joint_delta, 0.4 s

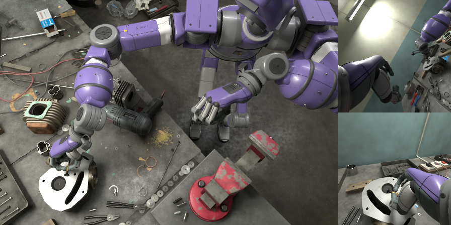R joints 104 80 -66 88 47 -71 107, 570 -579 125, 48 6 -87, 10 -99 -1, 0, tips 19 36 107, 20 55 108, 7 45 62, -10 43 56. L joints 135 17 -71 116 -134 61 -142, 479 -168 353, 63 -32 -71, -23 80 -56, 17, tips 17 -24 106, 17 -70 107, 6 -44 74, -10 -40 66. Torso joints 321. Camera 776 -248 1030, -44 -2 -90, -7 100 1

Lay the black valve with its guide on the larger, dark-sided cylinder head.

R513431492421495426427500t500508496i501493495m500500500r500500500 L500500500500500500500499t500499500i500500500m500500500r500500500
